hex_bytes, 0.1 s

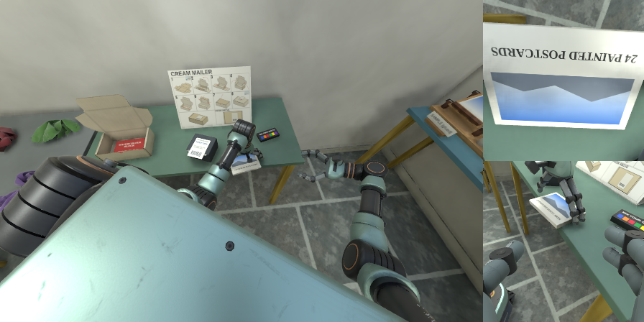R 261 589 347, -87 34 36, 34 -12 93, 79, tips 0 -48 146, 12 48 146, -12 48 147. L 11 700 430, 0 100 0, -96 0 -29, 126, tips 0 97 130, 12 -96 133, -12 -96 133. Base. Head 28 58. Camera 713, 0 85 53, 100 0 0

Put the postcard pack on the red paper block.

8008008008008008005EA8008008008008008008008008007F77F980E800800800000800800800800800800800800800800800800800800
